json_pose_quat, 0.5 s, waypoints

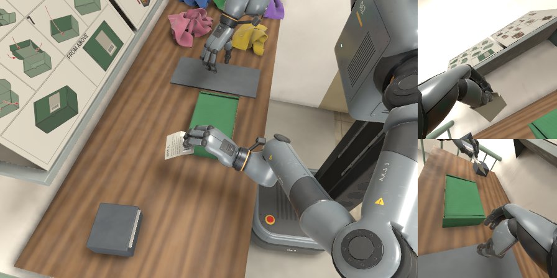R 461 -203 145, -9 3 -100, 68 73 -4, 49, tips 17 14 124, 27 79 124, 6 80 124, -16 80 121. L 508 157 180, 83 -28 -49, -49 7 -87, 0, tips 17 -43 123, 24 -55 124, 6 -55 124, -13 -52 121. Base. Camera 424 581 808, 5 -56 -83, -99 -11 2
{"right": {"position": [0.461, -0.203, 0.145], "rotation": [0.048, -0.366, -0.929, 0.003], "gripper": 0.049, "thumb": [0.017, 0.014, 0.124], "index": [0.027, 0.079, 0.124], "middle": [0.006, 0.080, 0.124], "ring": [-0.016, 0.080, 0.121]}, "left": {"position": [0.508, 0.157, 0.180], "rotation": [0.276, -0.535, 0.677, -0.422], "gripper": 0.000, "thumb": [0.017, -0.043, 0.123], "index": [0.024, -0.055, 0.124], "middle": [0.006, -0.055, 0.124], "ring": [-0.013, -0.052, 0.121]}, "base": [0.000, 0.000, 0.000]}

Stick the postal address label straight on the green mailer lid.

{"right": {"index": [0.027, 0.080, 0.124]}, "left": {"position": [0.467, 0.044, 0.180], "rotation": [0.258, -0.533, 0.678, -0.436], "thumb": [0.018, -0.048, 0.121], "index": [0.024, -0.052, 0.123], "middle": [0.006, -0.054, 0.123]}}
